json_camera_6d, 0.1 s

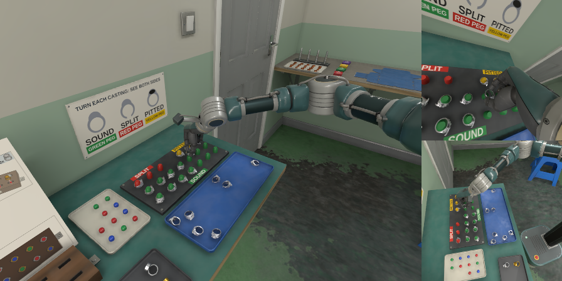R -77 37 843, -15 87 48, -42 -49 76, 10, tips 15 29 125, 15 64 126, 7 43 72, -10 40 63, -22 40 57. Base. Camera 550, 1 -84 -55
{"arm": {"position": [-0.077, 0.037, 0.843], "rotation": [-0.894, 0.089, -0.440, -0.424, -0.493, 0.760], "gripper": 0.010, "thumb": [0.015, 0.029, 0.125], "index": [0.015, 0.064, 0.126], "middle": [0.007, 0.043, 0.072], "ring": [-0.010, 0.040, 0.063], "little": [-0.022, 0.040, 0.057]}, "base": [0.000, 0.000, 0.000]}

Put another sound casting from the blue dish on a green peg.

{"arm": {"position": [-0.077, 0.039, 0.845], "rotation": [-0.893, 0.089, -0.440, -0.424, -0.493, 0.760], "gripper": 0.000, "thumb": [0.015, 0.033, 0.124], "index": [0.016, 0.060, 0.125], "middle": [0.006, 0.043, 0.072], "ring": [-0.010, 0.040, 0.064], "little": [-0.022, 0.040, 0.057]}, "base": [0.000, 0.000, 0.000]}
